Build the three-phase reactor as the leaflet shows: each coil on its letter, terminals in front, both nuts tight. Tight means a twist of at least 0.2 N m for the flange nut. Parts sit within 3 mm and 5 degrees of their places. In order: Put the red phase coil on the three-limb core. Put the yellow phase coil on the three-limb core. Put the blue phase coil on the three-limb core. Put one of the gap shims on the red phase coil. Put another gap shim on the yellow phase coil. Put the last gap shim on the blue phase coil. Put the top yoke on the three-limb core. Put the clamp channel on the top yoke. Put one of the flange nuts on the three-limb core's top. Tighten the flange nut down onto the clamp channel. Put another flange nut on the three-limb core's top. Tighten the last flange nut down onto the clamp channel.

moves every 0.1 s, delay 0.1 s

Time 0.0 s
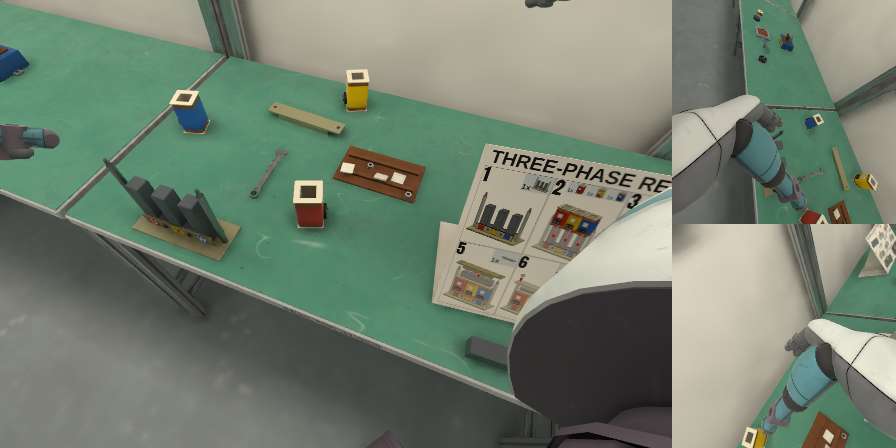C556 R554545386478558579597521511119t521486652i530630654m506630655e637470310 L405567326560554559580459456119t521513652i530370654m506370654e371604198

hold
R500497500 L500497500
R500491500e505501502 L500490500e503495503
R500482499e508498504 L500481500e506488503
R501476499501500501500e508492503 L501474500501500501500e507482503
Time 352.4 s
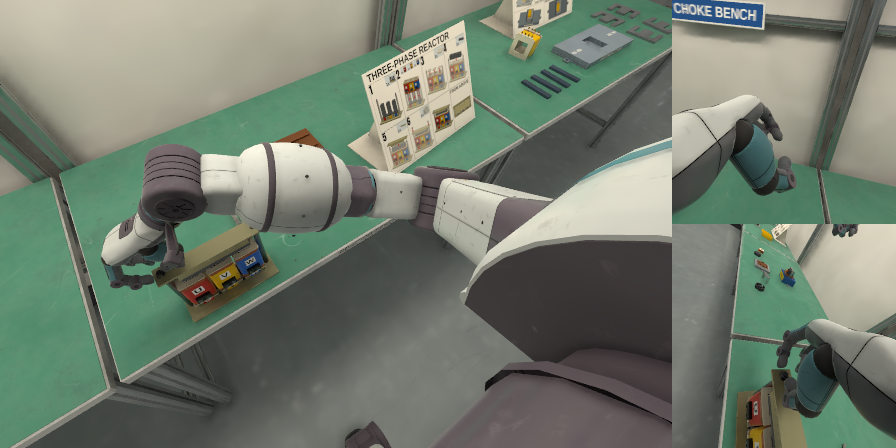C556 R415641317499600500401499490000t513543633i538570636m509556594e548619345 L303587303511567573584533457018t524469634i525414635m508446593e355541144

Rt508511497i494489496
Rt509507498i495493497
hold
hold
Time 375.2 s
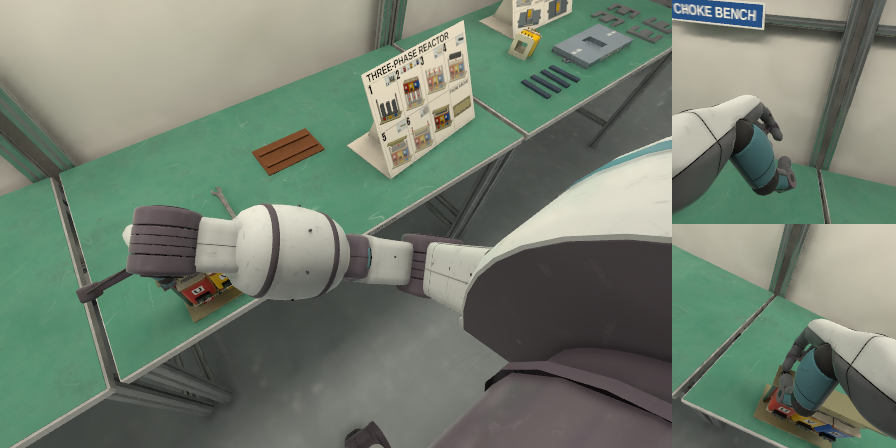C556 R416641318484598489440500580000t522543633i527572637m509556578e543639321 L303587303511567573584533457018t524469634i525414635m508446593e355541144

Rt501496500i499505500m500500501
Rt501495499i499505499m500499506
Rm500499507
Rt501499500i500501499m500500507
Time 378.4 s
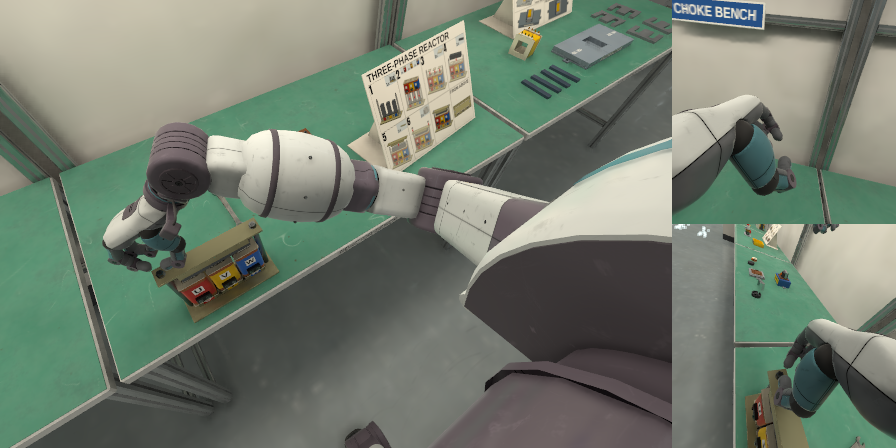C556 R416637318501599483400500492006t524540633i526577635m509554593e549620344 L303587303511567573584533457018t524469634i525414635m508446593e355541144

R499509497498496500500
R500508499
R500507500
R500504500
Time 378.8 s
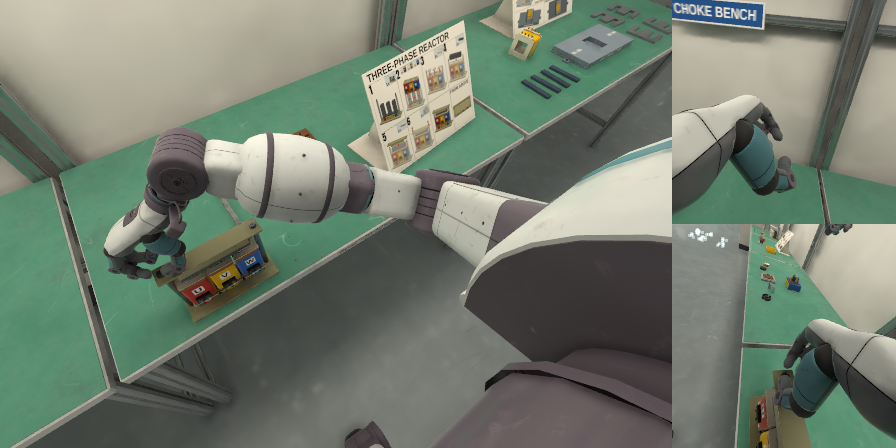C556 R416641317502598481401500486006t524540633i526577635m509554593e548620344 L303587303511567573584533457018t524469634i525414635m508446593e355541144

hold
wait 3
R500501500
R500502500
R500503500
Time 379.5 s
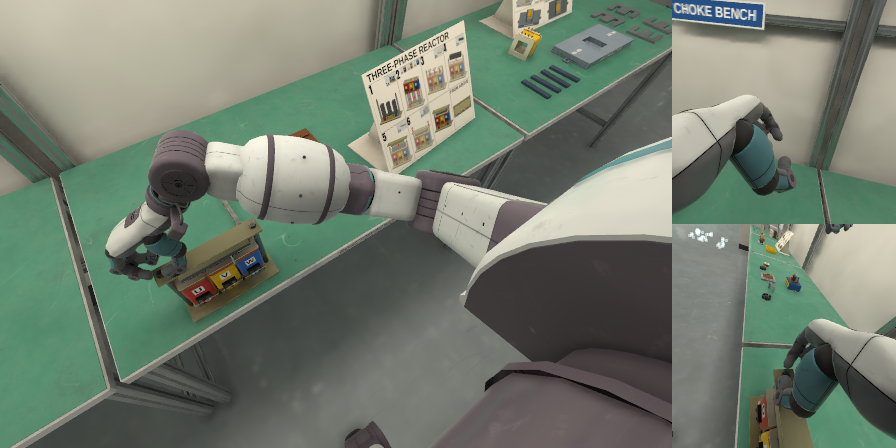C556 R416642317502598481401500486006t524540633i526577635m509554593e548621344 L303587303511567573584533457018t524469634i525414635m508446593e355541144

R500503500
R500502500
R500500500i500499500
hold
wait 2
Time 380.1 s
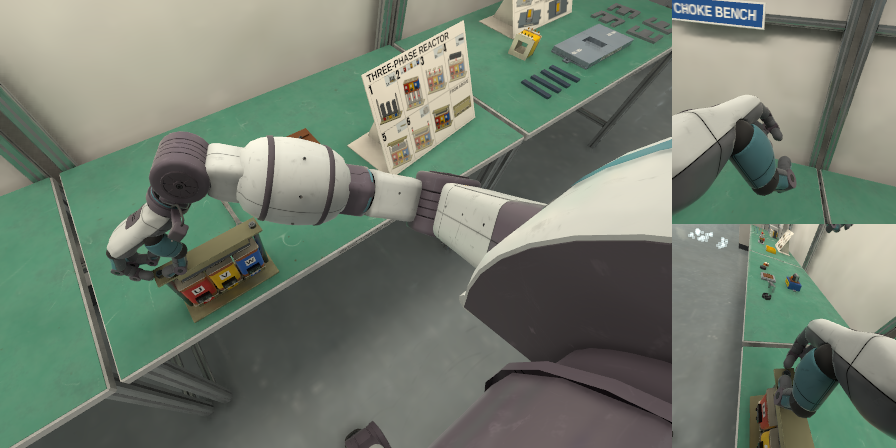C556 R416642317502598481401500486005t524540633i526577635m509554593e548621344 L303587303511567573584533457018t524469634i525414635m508446593e355541144

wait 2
R500497501
R500495501501501501500t500501501i500498500
Rt500504500i501495500
hold
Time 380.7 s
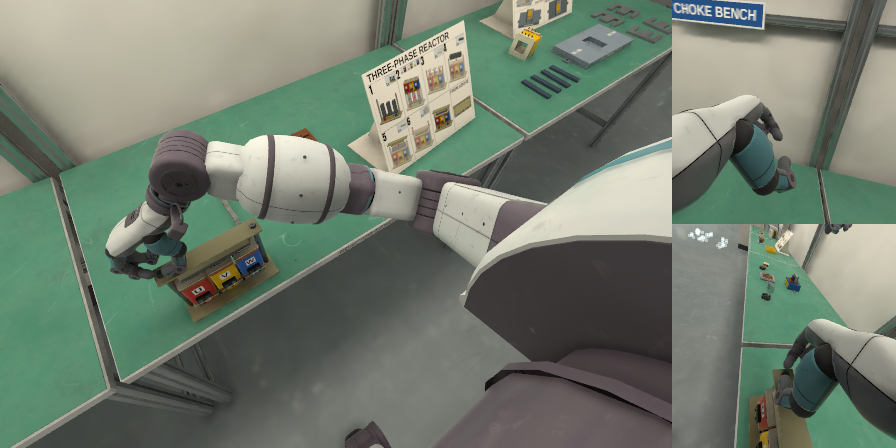C556 R416641317502598481401499487005t524540633i526576635m509554593e548620344 L303587303511567573584533457018t524469634i525414635m508446593e355541144

Rt500504500i501495500
Rt500503500i500495500
Rt500498500i500498500
Rt501505497i501494497m500500499
Rt502512493i503488492m500499496
R500500500t502517491i503484490
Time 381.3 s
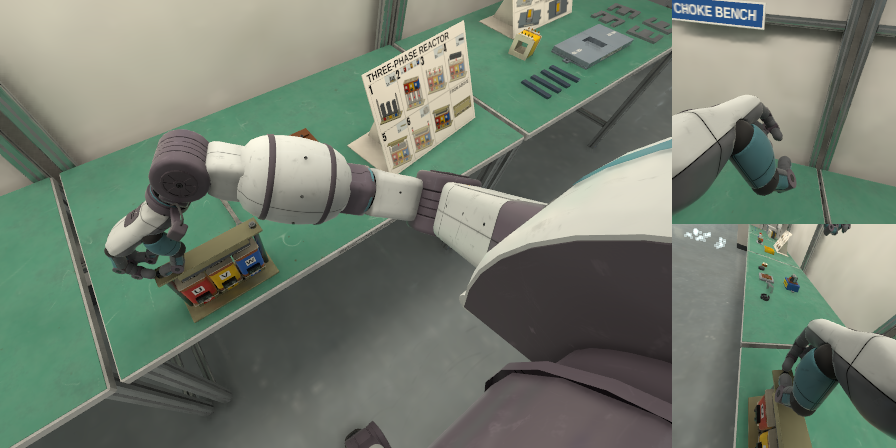C556 R416641317501598481401499487000t524543633i527571636m509554592e548621344 L303587303511567573584533457018t524469634i525414635m508446593e355541144

Rm500500496
Rt501518491i501483490m500500496
Rt502518491m500500496
Rm500500496
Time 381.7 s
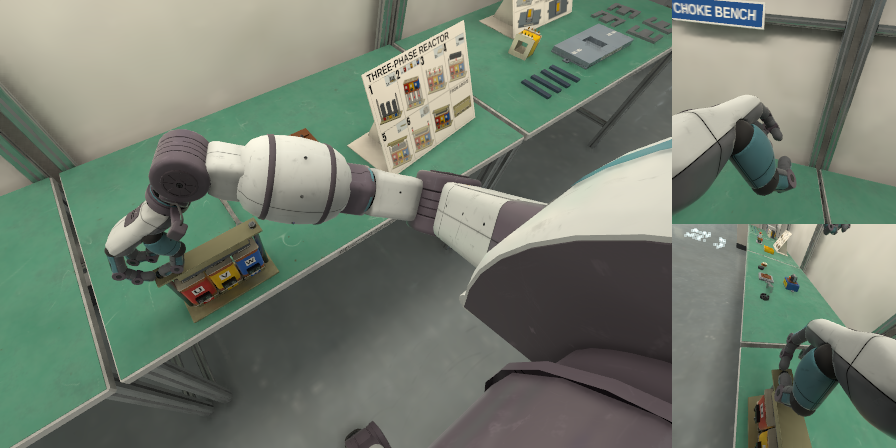C556 R415641317501598481401499487000t525544633i533569636m509554587e548621344 L303587303511567573584533457018t524469634i525414635m508446593e355541144

Ri500483489m500500496
R500501502500501500500
R501502504500502500500m500500496
R502502505500505500500
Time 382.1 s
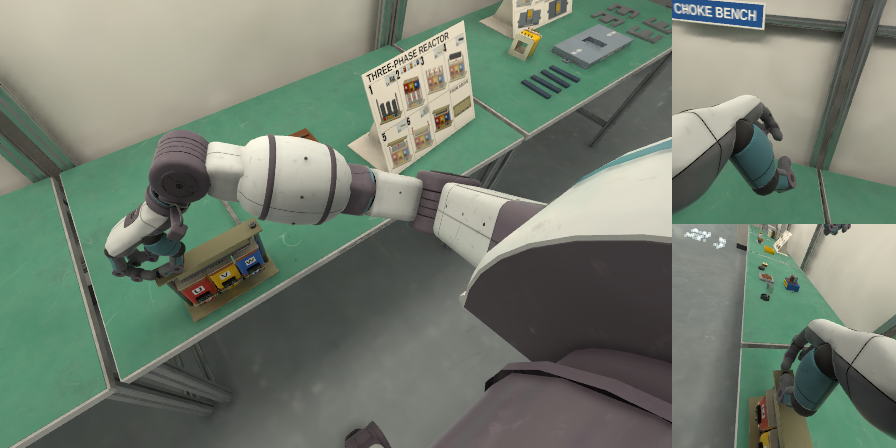C556 R416641317501598481401499487000t522544634i529570636m509554583e548621344 L303587303511567573584533457018t524469634i525414635m508446593e355541144

R502503505500508500500
R503503505500510500500t505518490m500502498
R504503506500512500500
R504503506500512499500
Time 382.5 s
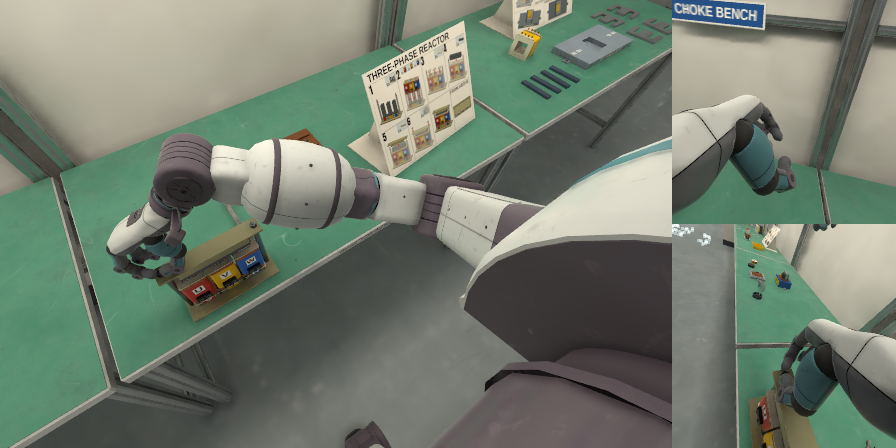C556 R416641317499598481400499497000t522544633i529571636m509554579e550622343 L303587303511567573584533457018t524469634i525414635m508446593e355541144

R503503505500510499500
R503503505500506500500
hold
hold
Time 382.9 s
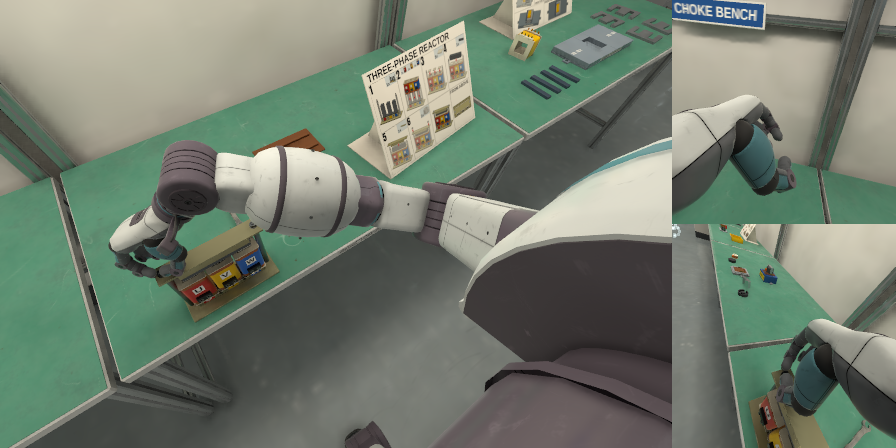C556 R416641318497598481401499510000t523545633i529571637m509556578e552624340 L303587303511567573584533457018t524469634i525414635m508446593e355541144

R504503505501506499500
R504503505501510499500
R504503505500511499500
R504503505500511500500
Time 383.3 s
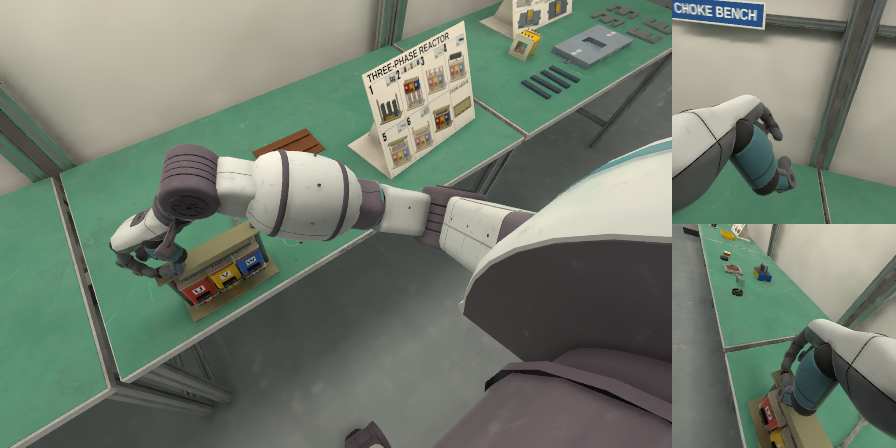C556 R416641317496598482401499517000t523545633i529572637m509556578e552626339 L303587303511567573584533457018t524469634i525414635m508446593e356541144

hold
R504503505500503499500t507517491
hold
hold
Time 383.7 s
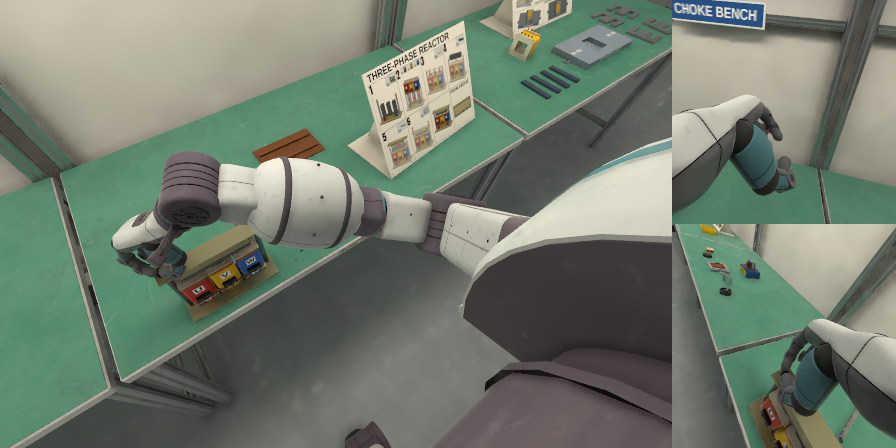C556 R416641317494598482403499525000t522545633i529572637m509556578e552627337 L303587303511567573584533457018t524469634i525414635m508446593e356541144

R505504506500505500500
R505504506500509500500
R505503505500511499500
R505503505500510499500
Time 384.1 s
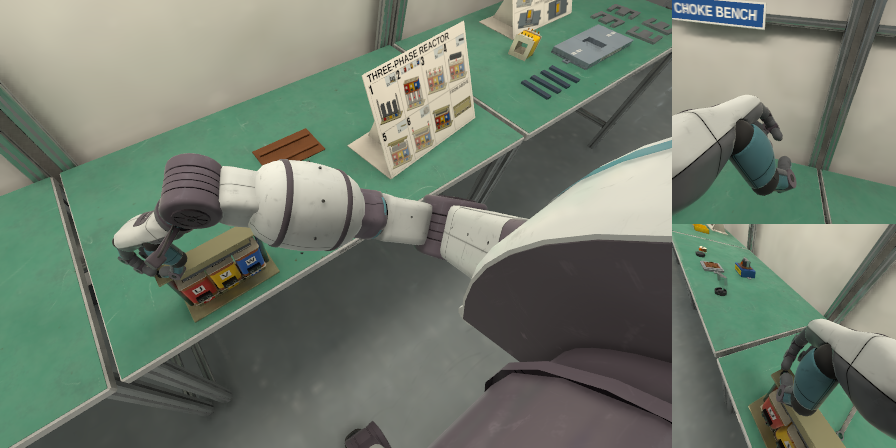C556 R416641318493598482405498530000t523545633i529572637m509556578e552629336 L303587303511567573584533457018t524469634i525414635m508446593e356541144

R505503505500507499500
hold
hold
R505503504501508499500
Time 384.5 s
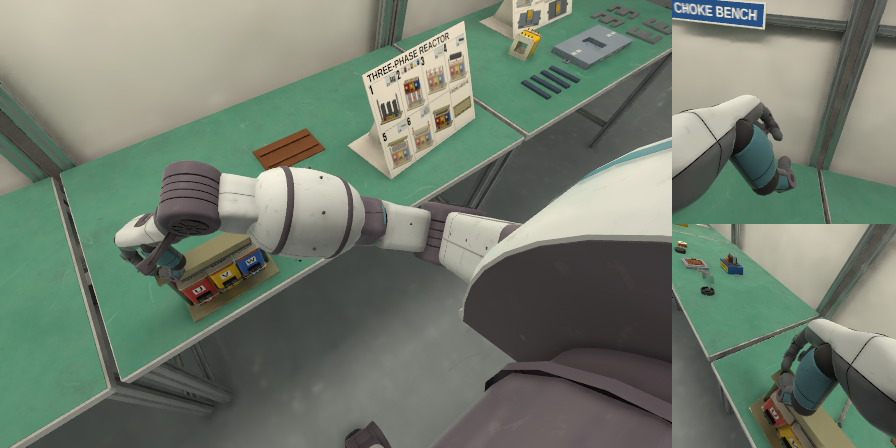C556 R417641318492598482408499539000t523545633i529572637m509556578e552630334 L303587303511567573584533457018t524469634i525414635m508446593e356541144

R505503504500514499500t504517491
R505503504500511500500
hold
hold
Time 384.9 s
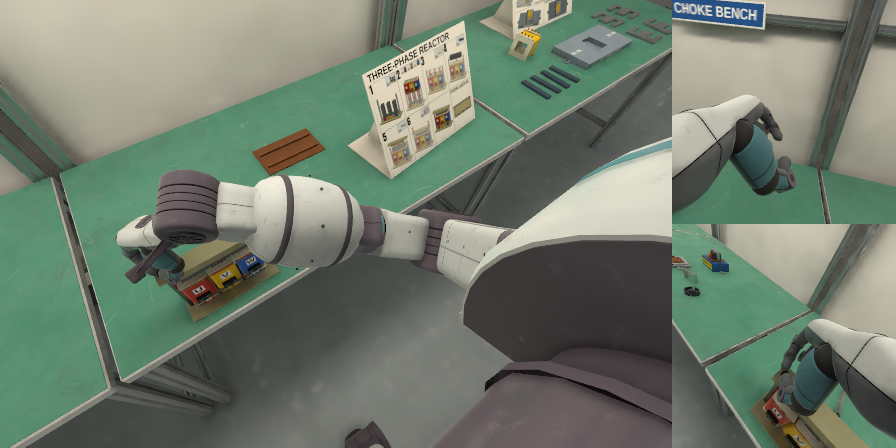C556 R417641317489598483413499549000t522545633i529572637m509556578e551633331 L303587303511567573584533457018t524469634i525414635m508446593e356541144

R502502503t504513493i501484491
R499501502500501499500t501504498i500494497
R498500501t501500500i500501500
Rt500499500
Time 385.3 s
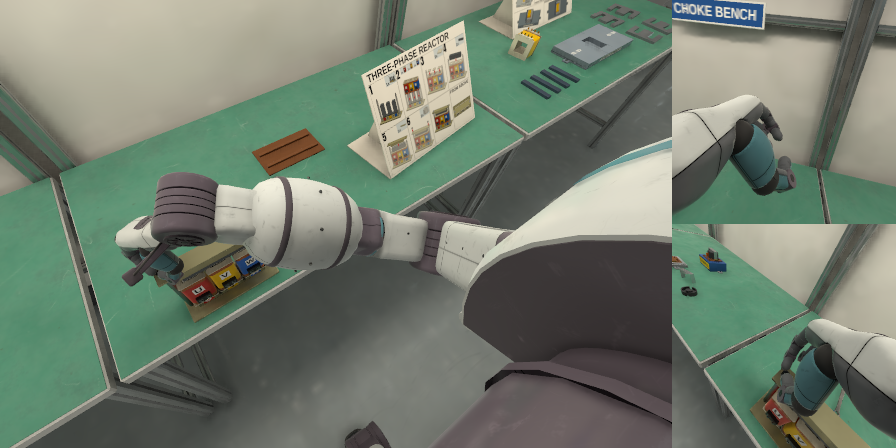C556 R416641317490598484413499550000t521544633i529572637m509556578e550633330 L303587303511567573584533457018t524469634i525414635m508446593e355541144

Ri500502500
Rt500499500i500502500
Rt500497500i500504500
Rt501495500i499505500m500499504
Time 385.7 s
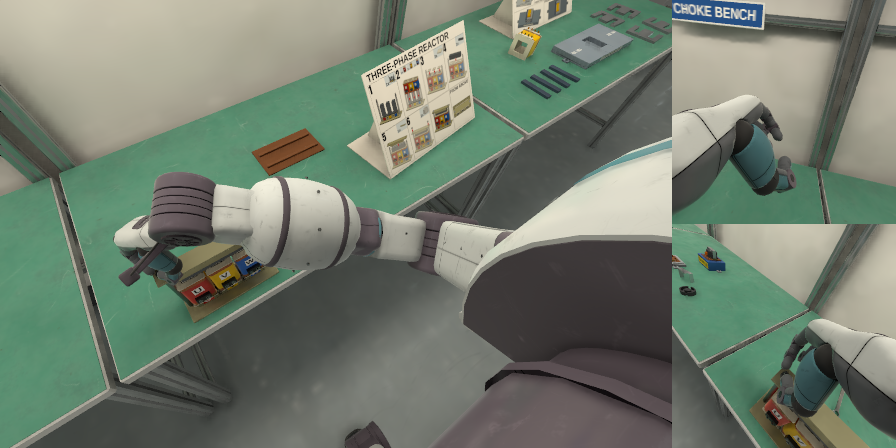C556 R416641317490598484414499550002t521543633i529574637m509556578e549633330 L303587303511567573584533457018t524469634i525414635m508446593e355541144

Rt502496500i498503499m500498508
Rt502499500m500498509
Rm500499509
Ri499499499m500500507
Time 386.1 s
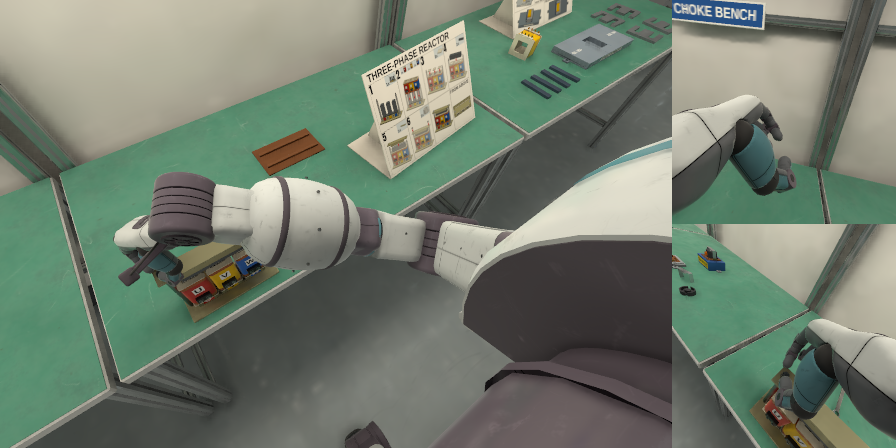C556 R416641317490598484414499550006t523539633i527578636m509554585e549633330 L303587303511567573584533457018t524469634i525414635m508446593e355541144

hold
hold
R500494500
R501486500
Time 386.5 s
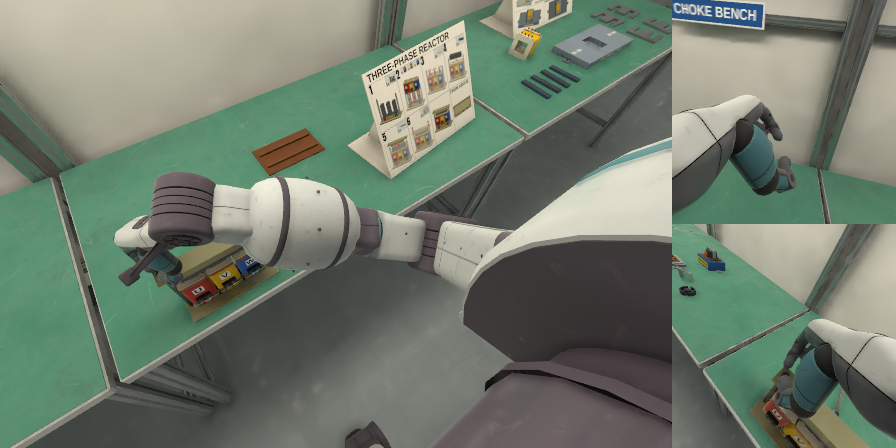C556 R416641317490598484414499550005t524540633i526577636m509554592e549633330 L303587303511567573584533457018t524469634i525414635m508446593e355541144

R503476499e494492510
R507468497t501498500i500502500
R517456494t500495500i499505500
R526448490t500491500i499509500
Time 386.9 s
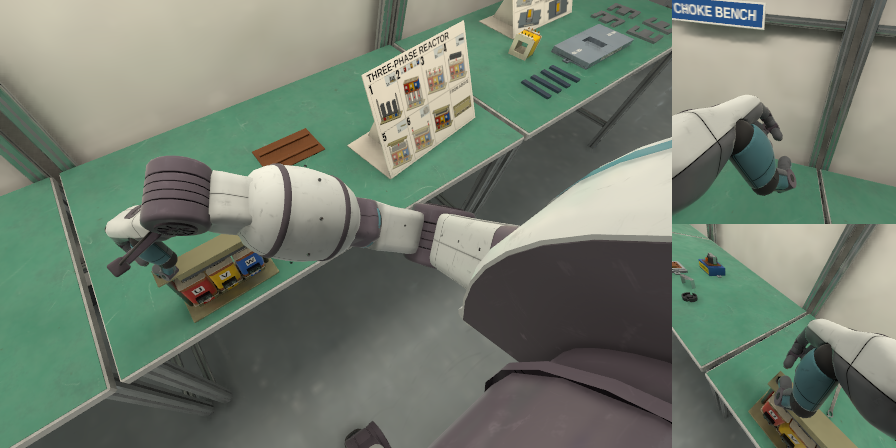C556 R417631317489598484414499551005t524539633i526577635m509554592e547630333 L303587303511567573584533457018t524469634i525414635m508446593e355541144

R532447488t500489500i499510499
R532454488t500490502i499509500
R525467490t500494500
R517478494
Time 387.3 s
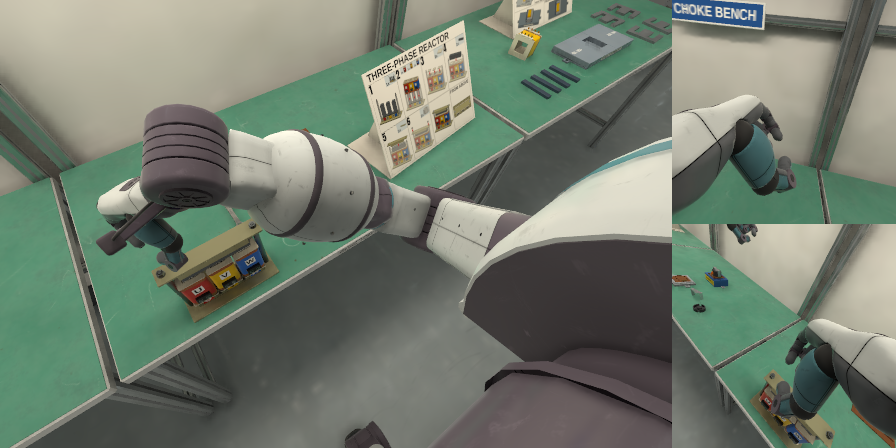C556 R430610312489598484414498551022t524528634i525588635m509554592e546626339 L303587303511567573584533457018t524469634i525414635m508446593e355541144

R508490497i500501500
R502497499
hold
hold
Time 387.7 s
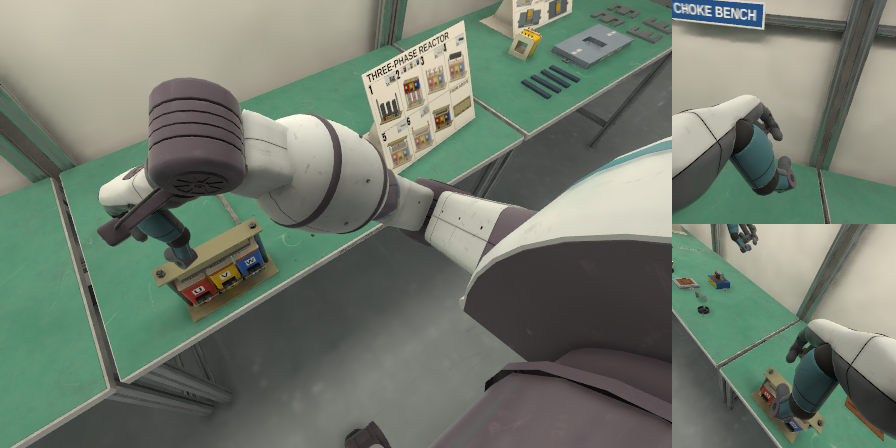C556 R435604310489598484414499550026t524526633i525590635m509554592e545624340 L303587303511567573584533457018t524469634i525414635m508446593e355541144

hold
hold
hold
hold
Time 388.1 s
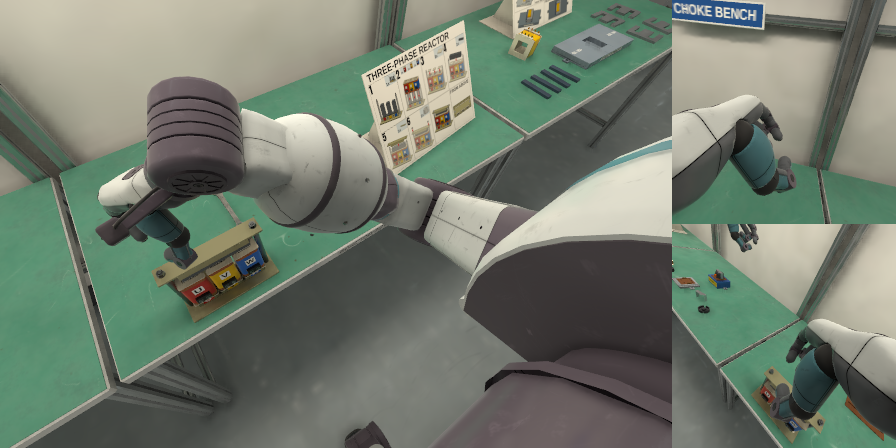C556 R435604310490598484414499550026t524526633i525590635m509554592e545624340 L303587303511567573584533457018t524469634i525414635m508446593e355541144

hold
hold
hold
hold
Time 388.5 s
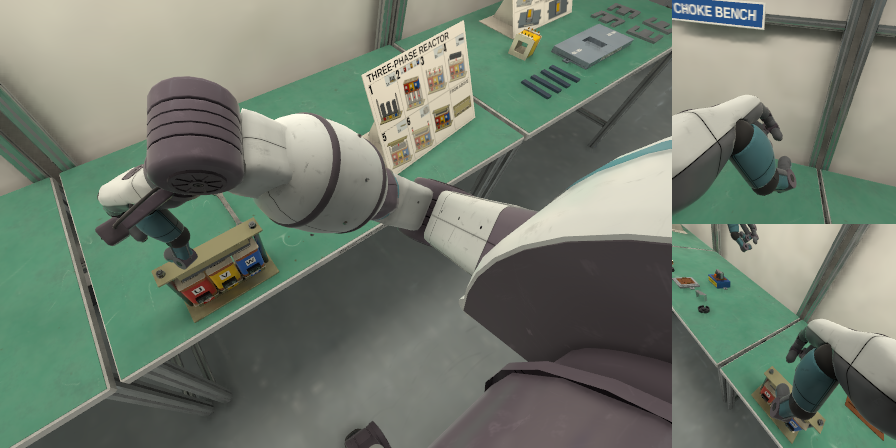C556 R435604310490598484414499550026t524526633i525590635m509554592e545624340 L303587303511567573584533457018t524469634i525414635m508446593e355541144

done
